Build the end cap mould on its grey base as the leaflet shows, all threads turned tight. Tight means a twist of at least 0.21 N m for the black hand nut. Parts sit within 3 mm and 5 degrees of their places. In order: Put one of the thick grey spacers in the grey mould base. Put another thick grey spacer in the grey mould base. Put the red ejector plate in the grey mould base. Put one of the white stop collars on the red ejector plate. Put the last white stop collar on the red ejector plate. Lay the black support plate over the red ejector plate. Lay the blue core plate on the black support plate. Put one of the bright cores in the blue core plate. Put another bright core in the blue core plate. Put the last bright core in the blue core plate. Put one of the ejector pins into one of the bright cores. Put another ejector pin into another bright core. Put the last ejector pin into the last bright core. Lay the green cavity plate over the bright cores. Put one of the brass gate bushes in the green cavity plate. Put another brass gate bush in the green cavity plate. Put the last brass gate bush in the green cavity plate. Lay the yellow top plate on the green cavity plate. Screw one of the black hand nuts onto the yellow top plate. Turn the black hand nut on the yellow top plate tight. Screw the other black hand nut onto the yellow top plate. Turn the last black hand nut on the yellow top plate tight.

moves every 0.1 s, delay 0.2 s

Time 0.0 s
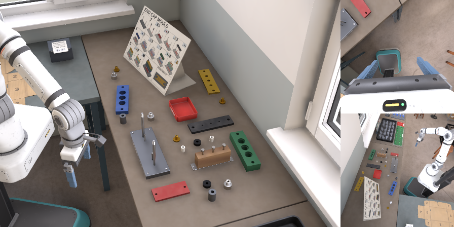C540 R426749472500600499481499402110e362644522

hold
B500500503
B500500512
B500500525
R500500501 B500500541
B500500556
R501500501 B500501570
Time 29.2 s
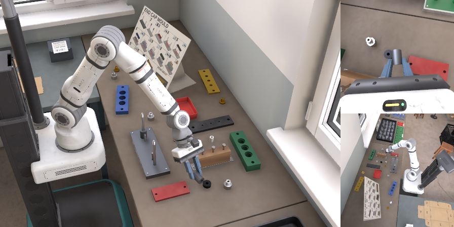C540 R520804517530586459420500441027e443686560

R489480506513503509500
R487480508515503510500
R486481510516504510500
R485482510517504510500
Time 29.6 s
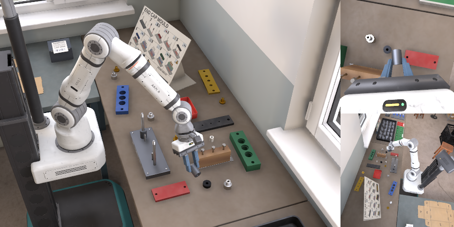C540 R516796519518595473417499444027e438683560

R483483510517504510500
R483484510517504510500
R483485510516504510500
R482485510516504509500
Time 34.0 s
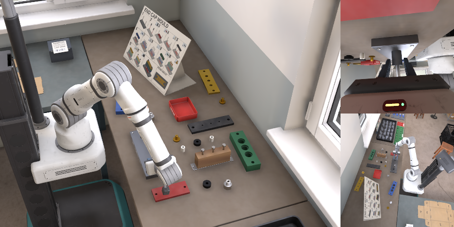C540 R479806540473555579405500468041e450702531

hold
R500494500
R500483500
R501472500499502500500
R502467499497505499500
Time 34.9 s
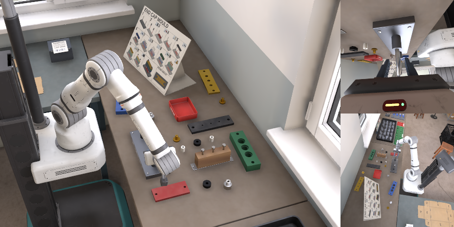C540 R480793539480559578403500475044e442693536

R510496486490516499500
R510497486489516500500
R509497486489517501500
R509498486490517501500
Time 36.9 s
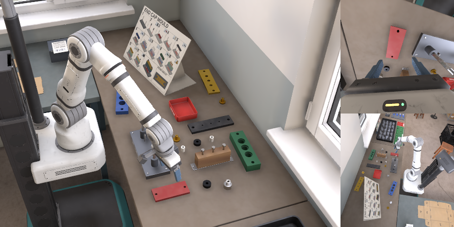C540 R496793510515598511442500581082e428681550

R499515497496514508500
R499512498497511507500
R499508499498507504500
hold
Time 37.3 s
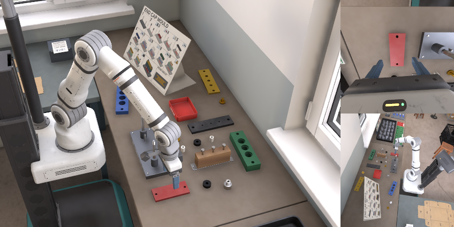C540 R496799508504600502462500592082e434684548

R499501500500501500500
hold
hold
R500509500
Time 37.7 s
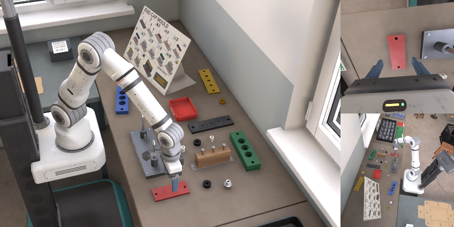C540 R496802508500600500468500595082e436685548

R499519501
R499528501
R499530500
R500527500
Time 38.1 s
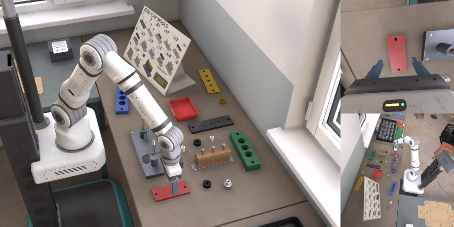C540 R496807508500600500468500595082e437686547

R500520500
R500509501
R499503500
hold
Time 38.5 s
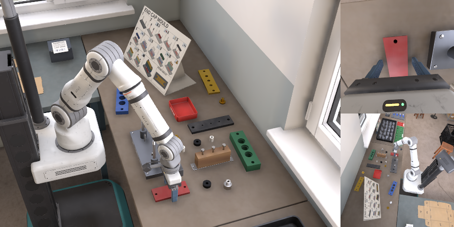C540 R496817508500600500468500595082e443690543

hold
R500499500500500500460
R500499500500500500460
R500500500500500500460
R500500500500500500460
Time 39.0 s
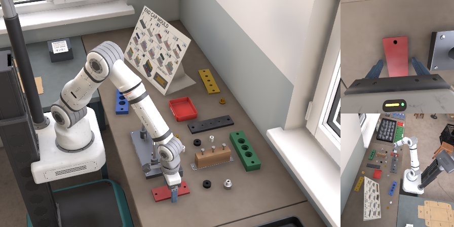C540 R495817508500600500468500595082e443691543

R500500500500500500460
R500499500500500500460
R500499500500500500490
R500499500500500500490
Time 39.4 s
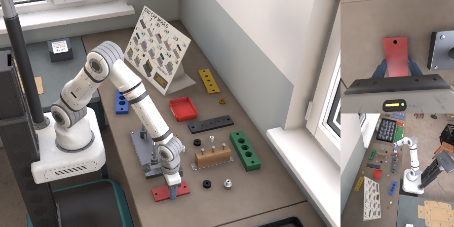C540 R495817508500600500468500595058e443691543

R500498500500500500490
R501490501500497500500
R501480504500493500500
R502473512500488500500
R502472520500484500500
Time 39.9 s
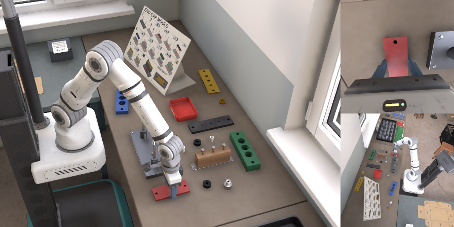C540 R496815508500600500465500594058e442690544

R503475525500481500500
R504480528500481500500
R504485529500481500500
R504488529501480500500
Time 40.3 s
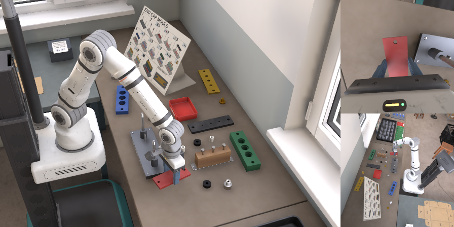C540 R497804517500600499443501582058e437685551

R504489528501480500500
R504490527500481500500
R503492528500481500500
R503492528501481500500
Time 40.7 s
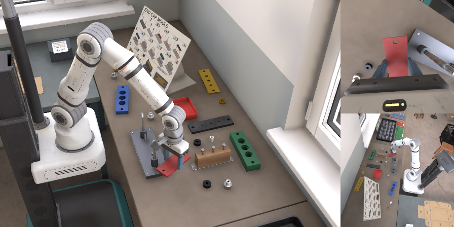C540 R498799529500600500422500563058e434682557

R504492527501481500500
R504492527500481500500
R503492528500480500500
R502493529500480500500
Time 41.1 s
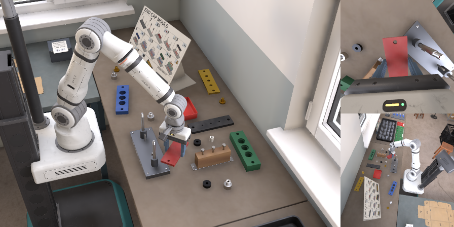C540 R500796541500600500408500538058e431680563

R501493529501481500500
R500493529501481500500
R495494529500481500500
R489496529500481500500
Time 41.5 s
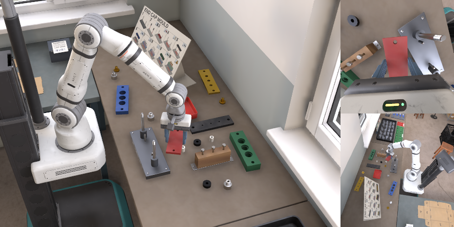C540 R501793553500600500401500510058e429679568

R480500523501481500500
R473504514501481500500
R473506505500485500500
R478506499500489500500
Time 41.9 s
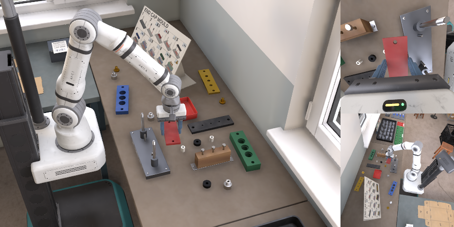C540 R495793564500600500402500482058e424676572

R488504498
R496500499500498500500
hold
hold
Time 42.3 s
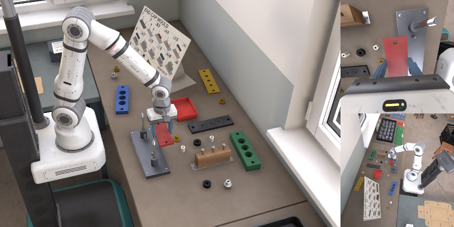C540 R487795564500600500405500469058e418675572

R490501496
R478503492
R469504488
R469506488
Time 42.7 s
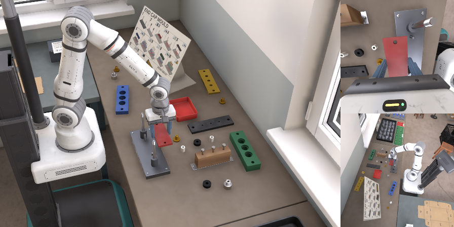C540 R484796563500600500405500468058e417675572

R478511491499500500500
R489514496
R497514499
R500512500
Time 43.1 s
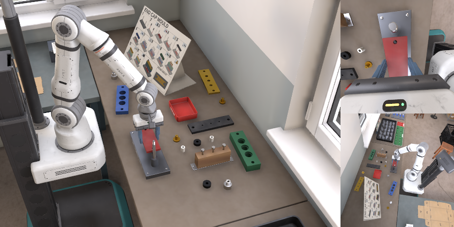C540 R474799559501600499405500468058e411673572

R500517500
R500524500
R500524499
R500516499
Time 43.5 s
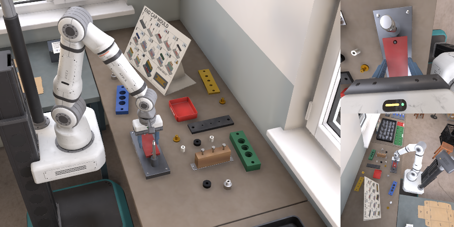C540 R473807559501600499405500468058e416674571

R500508499
hold
hold
R500501499500500500513
